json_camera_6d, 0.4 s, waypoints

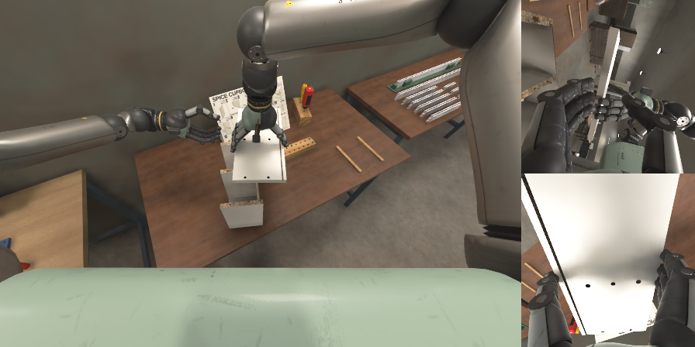R -5 -93 591, -2 52 86, -100 -1 -1, 126, tips 0 -83 141, 23 79 143, 0 79 144, -23 79 143. L -148 -157 618, 99 5 13, 13 -65 -75, 40, tips 0 29 145, 23 -28 147, 0 -28 147, -23 -28 146. Base. Head 0 57. Camera 857, 0 -54 -84
{"right": {"position": [-0.005, -0.093, 0.591], "rotation": [-0.003, 0.856, -0.517, -1.000, -0.011, -0.013], "gripper": 0.126, "thumb": [0.000, -0.083, 0.141], "index": [0.023, 0.079, 0.143], "middle": [0.000, 0.079, 0.144], "ring": [-0.023, 0.079, 0.143]}, "left": {"position": [-0.148, -0.157, 0.618], "rotation": [-0.051, -0.758, 0.650, 0.133, -0.650, -0.748], "gripper": 0.040, "thumb": [0.000, 0.029, 0.145], "index": [0.023, -0.028, 0.147], "middle": [0.000, -0.028, 0.147], "ring": [-0.023, -0.028, 0.146]}, "base": [0.000, 0.000, 0.000], "head": [0.001, 1.000]}

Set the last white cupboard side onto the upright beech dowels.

{"right": {"position": [-0.005, -0.094, 0.590], "rotation": [-0.003, 0.858, -0.514, -1.000, -0.011, -0.013], "gripper": 0.126, "thumb": [0.000, -0.035, 0.150], "index": [0.023, 0.053, 0.151], "middle": [0.000, 0.049, 0.152], "ring": [-0.023, 0.055, 0.150]}, "left": {"position": [-0.131, -0.165, 0.618], "rotation": [-0.007, -0.841, 0.542, 0.004, -0.542, -0.841], "gripper": 0.040, "thumb": [0.000, 0.029, 0.145], "index": [0.023, -0.027, 0.147], "middle": [0.000, -0.028, 0.147], "ring": [-0.023, -0.027, 0.146]}, "base": [0.000, 0.000, 0.000], "head": [0.001, 1.001]}
